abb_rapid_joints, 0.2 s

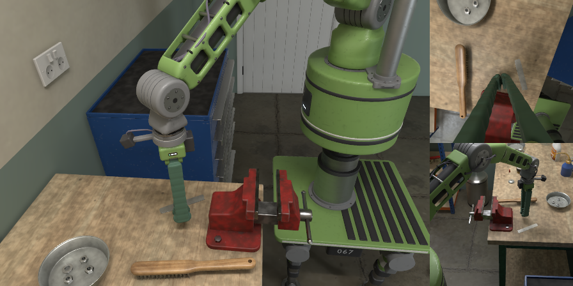R joints -49 61 64 0 54 29, 545 541 56, 0 0 -100, 34 -94 0, 0. Torso joints 114. Camera 365 1062 646, 13 -80 -58, -99 -13 -5
MoveAbsJ [-48.8,61.1,64.4,-0.1,54.4,28.9], vmax, fine, tool0;
g_MoveTo 0.0;
Set_torso [113.8];

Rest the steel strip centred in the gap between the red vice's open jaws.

MoveAbsJ [-48.2,60.3,66.1,-0.1,53.5,26.7], vmax, fine, tool0;
